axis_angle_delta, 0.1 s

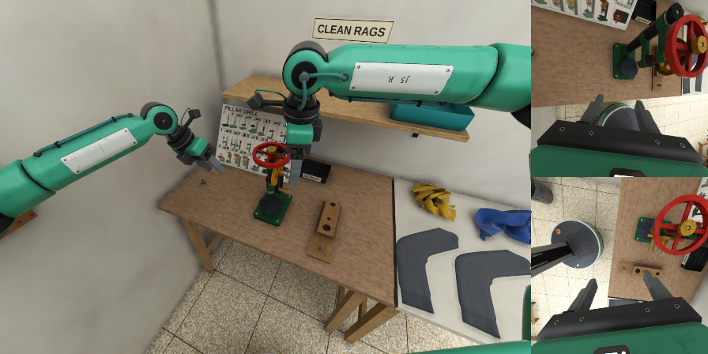R 507 -105 388, 0 0 -100, 98 -18 0, 85. L 640 110 282, 9 -48 -87, -59 -73 34, 58. Head -5 42. Camera 139 -7 692, 74 -6 -67, -9 -100 0

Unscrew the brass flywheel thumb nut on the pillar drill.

right position: 1.6 0.4 -0.2; rotation: 0.00 0.00 -1.00 24.5; gripper: 6.5
left position: 0.2 -1.7 -1.7; rotation: -0.54 -0.54 -0.64 10.1; gripper: 5.0
